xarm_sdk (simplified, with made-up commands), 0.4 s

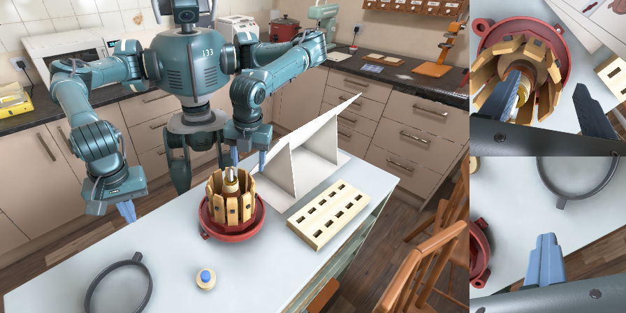R 619 -178 177, 0 0 -100, 17 -99 0, 0. L 518 117 198, -4 3 -100, 46 89 1, 61. Base. Camera 996 3 617, -77 13 -63, 18 98 -2
right.set_servo_cartesian([619.4, -178.2, 176.8, -180.0, 0.3, 9.7])
right.set_gripper_position(0)
left.set_servo_cartesian([517.7, 117.1, 197.7, 179.5, -3.0, 152.5])
left.set_gripper_position(470)
base.move(0.0, 0.0, 0.0)

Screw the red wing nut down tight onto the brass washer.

right.set_servo_cartesian([620.0, -189.5, 131.3, -180.0, 0.3, -2.9])
right.set_gripper_position(301)
left.set_servo_cartesian([493.7, 120.2, 238.1, 179.6, -6.3, 149.0])
base.move(-0.1, 0.1, 0.0)
